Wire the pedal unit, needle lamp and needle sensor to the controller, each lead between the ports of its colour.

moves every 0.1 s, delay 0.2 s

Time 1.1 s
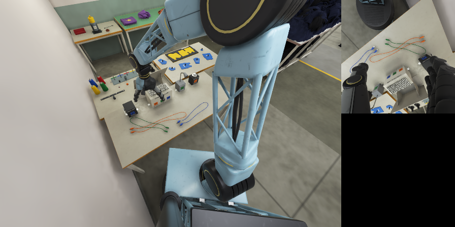C558 R467648378500600500400500509152t500408676i530590678m500590678r470590678e532512311

hold
B500500497
B500500490
B500500480
R502500501 B500500470
B500500460
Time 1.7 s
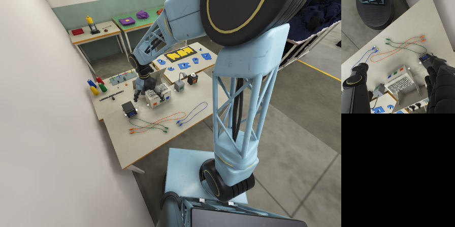C558 R467648378500600500400500509152t500408676i530590678m500590678r470590678e532512311

B500500451
B500500444
B500500438
R501500500 B500500432
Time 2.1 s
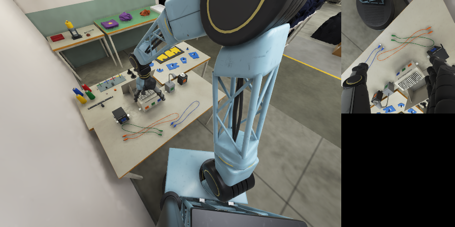C558 R467649378500600500400500509152t500408676i530590678m500590678r470590678e531512310

B500500427
B500500424
R501499501 B500500422
B500500422
